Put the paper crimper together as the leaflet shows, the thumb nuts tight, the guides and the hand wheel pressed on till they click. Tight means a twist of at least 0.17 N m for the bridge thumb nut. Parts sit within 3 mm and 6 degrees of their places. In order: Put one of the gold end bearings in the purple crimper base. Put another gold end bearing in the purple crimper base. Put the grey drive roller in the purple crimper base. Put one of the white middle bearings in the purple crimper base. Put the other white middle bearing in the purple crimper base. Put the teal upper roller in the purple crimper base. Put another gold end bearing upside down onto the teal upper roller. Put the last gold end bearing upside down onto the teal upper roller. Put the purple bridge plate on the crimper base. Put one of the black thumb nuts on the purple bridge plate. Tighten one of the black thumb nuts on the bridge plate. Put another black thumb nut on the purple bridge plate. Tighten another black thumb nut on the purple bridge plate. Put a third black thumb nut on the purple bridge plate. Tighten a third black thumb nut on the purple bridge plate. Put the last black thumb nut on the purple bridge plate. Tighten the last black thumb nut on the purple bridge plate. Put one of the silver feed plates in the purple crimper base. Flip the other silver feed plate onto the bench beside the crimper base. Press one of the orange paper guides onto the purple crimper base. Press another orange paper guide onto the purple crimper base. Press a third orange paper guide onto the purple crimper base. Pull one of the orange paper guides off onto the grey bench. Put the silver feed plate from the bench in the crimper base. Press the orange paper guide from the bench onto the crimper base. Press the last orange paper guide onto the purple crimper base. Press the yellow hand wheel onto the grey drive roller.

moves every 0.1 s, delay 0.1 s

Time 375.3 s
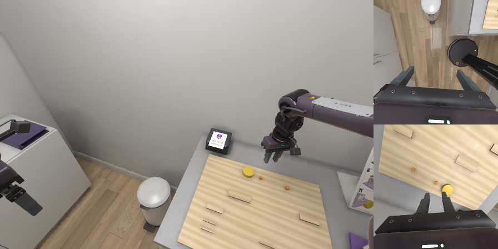C540 R588648369500600499401500486030e606551302 L403599302500600500589499455110e385512231

R500530501501499500500
R499544501
R499549500
R500543498
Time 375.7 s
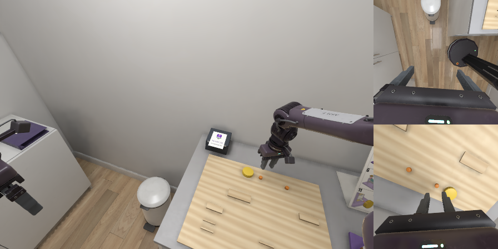C540 R588663370500600500401500485030e603555305 L403599302500600500589499455110e385512231

R500530498
R499514498
hold
hold
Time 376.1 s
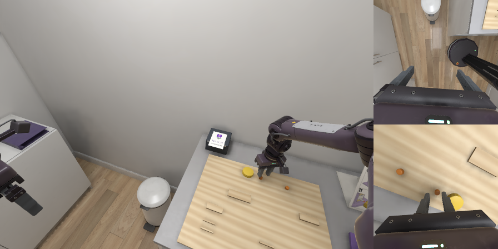C540 R588675369500600500401500485030e599561308 L403599302500600500589500455110e385512230

hold
hold
hold
R500499499
R500499500
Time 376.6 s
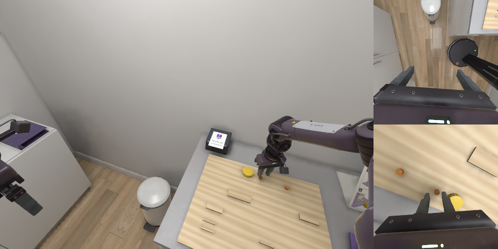C540 R588674370500600500401500485030e599561308 L403599302500600500589499455110e385512231

hold
hold
hold
R498505499
